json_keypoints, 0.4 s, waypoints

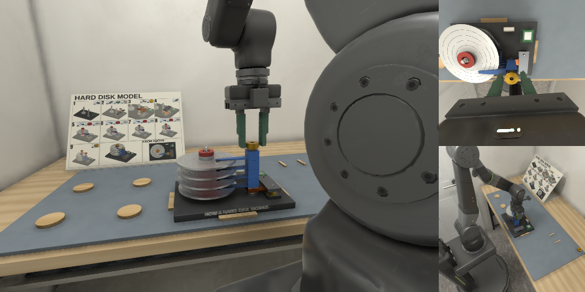R 402 -51 152, -1 0 -100, -10 -100 1, 37. Base. Camera -23 175 261, 92 -32 -24, -34 -94 -3
{"arm": {"points": [402.4, -50.8, 271.5, 404.4, -22.9, 151.4, 398.7, -79.9, 151.7]}, "base": [0.0, 0.0, 0.000]}

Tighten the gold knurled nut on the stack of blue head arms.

{"arm": {"points": [402.0, -50.2, 270.7, 382.2, -30.2, 150.6, 421.3, -72.0, 150.8]}, "base": [-0.1, 0.0, 0.000]}
